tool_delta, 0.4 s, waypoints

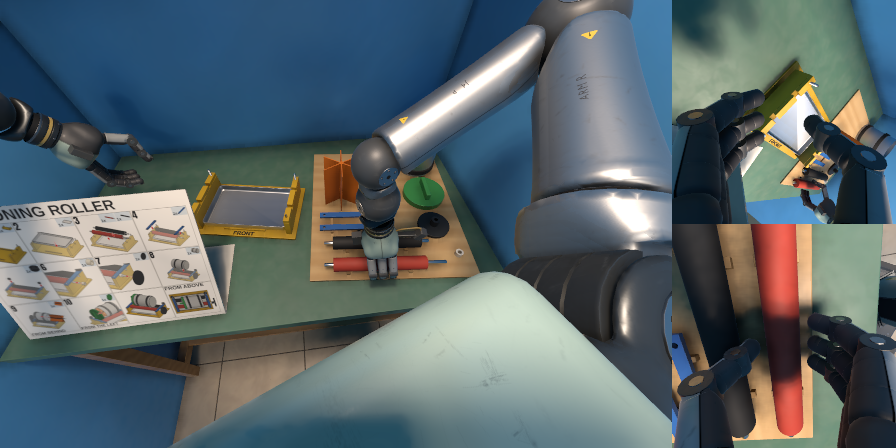R 112 550 288, 16 99 1, 3 0 -100, 46, tips 0 -33 145, 23 31 146, 0 31 146, -23 31 146. L -484 404 469, 38 85 38, 60 -53 60, 38, tips 0 29 145, 23 -27 147, 0 -27 147, -23 -27 146. Base. Head -27 54. Camera 1414, 0 81 59, 100 0 0

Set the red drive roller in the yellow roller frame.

R498500510501499501501t500500500i500500500m500500500r500500500 L500499499500500500501t500501500i500500500m500500500r500500500 B500500500
